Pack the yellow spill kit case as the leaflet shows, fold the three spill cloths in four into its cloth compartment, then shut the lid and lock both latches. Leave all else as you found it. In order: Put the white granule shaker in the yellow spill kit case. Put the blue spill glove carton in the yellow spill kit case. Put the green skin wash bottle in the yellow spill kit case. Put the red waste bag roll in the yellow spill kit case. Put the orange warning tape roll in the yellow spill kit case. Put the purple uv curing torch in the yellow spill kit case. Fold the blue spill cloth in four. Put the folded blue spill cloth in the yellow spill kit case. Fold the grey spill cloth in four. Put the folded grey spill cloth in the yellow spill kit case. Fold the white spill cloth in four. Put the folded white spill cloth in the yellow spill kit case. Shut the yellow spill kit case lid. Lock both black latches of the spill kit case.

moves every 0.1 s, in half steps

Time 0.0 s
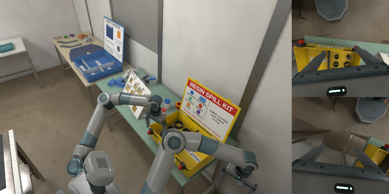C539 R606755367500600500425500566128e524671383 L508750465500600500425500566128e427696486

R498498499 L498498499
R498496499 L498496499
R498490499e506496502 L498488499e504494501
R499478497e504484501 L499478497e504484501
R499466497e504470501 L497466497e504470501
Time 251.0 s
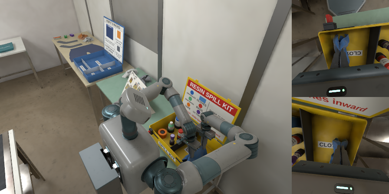C539 R591781451501599483557485419004e610685385 L568781435515599493442514580005e523685510

R508484488492500493500 L506484487492500493500
R512478483488500492500 L510478484486500491500
R514478479484500490500 L514478477482500490500
R517482474481500487500 L515482474481500489500
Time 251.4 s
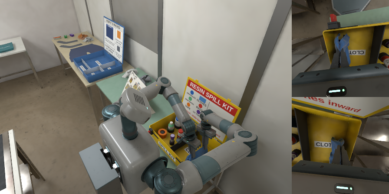C539 R594778448506597476557477421004e609683386 L570778433520597486443523579005e520686513

R517488474481500487500 L516490472481500487500
R518494472481500487500 L516496472483500488500
R514502477486500491500 L512504477486500491500
R510510482490500492500 L508510482490500492500
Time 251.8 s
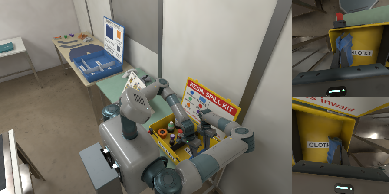C539 R597778445512594467555466423004e607681390 L573778429526594478445533577005e518690515

R504514489 L504516489
R503516492 L500516494
R499512497 L499514496
R498510499 L499510497
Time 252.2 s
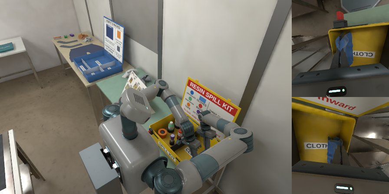C539 R597780444513593466554464424004e606683391 L574781428528593476446536576005e517693515

hold
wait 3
R499498497
hold
R499496497 L497496497
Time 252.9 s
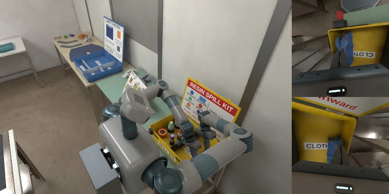C539 R597781444513593466554464424004e606683391 L574781428528593476446536576005e517694515

R501492498 L497492497
R501486498 L499486497
R501476498 L499478497499502502500
R501470496 L499470497
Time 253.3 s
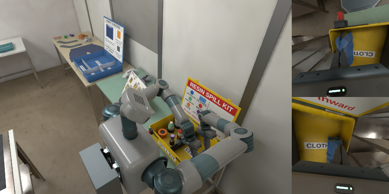C539 R597779444513593466554464424004e606682391 L574779428527593476446536576005e517693515

R502466494 L499466496
R503468492 L501468492
R505470491 L503470491498500499500e505476498
R505474491 L506474489e505480498
